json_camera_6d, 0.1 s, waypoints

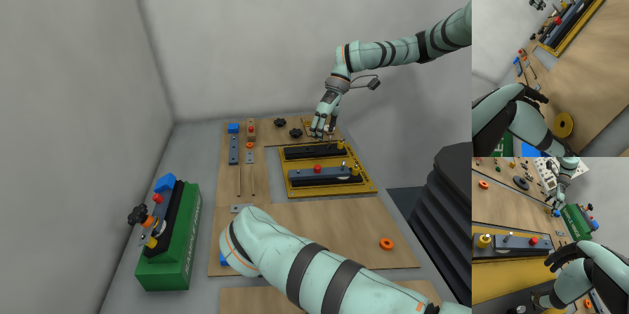R 251 -70 710, 12 80 59, -78 44 -44, 41, tips 13 13 104, 20 66 105, 5 66 106. L 49 193 527, 7 79 61, -2 61 -79, 60, tips 13 10 103, 13 -89 104, 5 -37 62. Base. Camera 501, -11 -79 -60
{"right": {"position": [0.251, -0.070, 0.710], "rotation": [0.610, 0.410, -0.678, -0.783, 0.441, -0.438], "gripper": 0.041, "thumb": [0.013, 0.013, 0.104], "index": [0.020, 0.066, 0.105], "middle": [0.005, 0.066, 0.106]}, "left": {"position": [0.049, 0.193, 0.527], "rotation": [0.998, -0.039, -0.057, -0.021, 0.612, -0.791], "gripper": 0.060, "thumb": [0.013, 0.010, 0.103], "index": [0.013, -0.089, 0.104], "middle": [0.005, -0.037, 0.062]}, "base": [0.000, 0.000, 0.000]}

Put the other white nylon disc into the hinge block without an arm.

{"right": {"position": [0.289, -0.105, 0.794], "rotation": [0.584, 0.430, -0.688, -0.803, 0.431, -0.412], "gripper": 0.042, "thumb": [0.012, 0.011, 0.104], "index": [0.020, 0.066, 0.105], "middle": [0.005, 0.066, 0.105]}, "left": {"position": [0.049, 0.195, 0.527], "rotation": [0.997, -0.043, -0.060, -0.021, 0.607, -0.795], "gripper": 0.060, "thumb": [0.013, 0.011, 0.103], "index": [0.014, -0.089, 0.104], "middle": [0.006, -0.036, 0.062]}, "base": [0.000, 0.000, 0.000]}
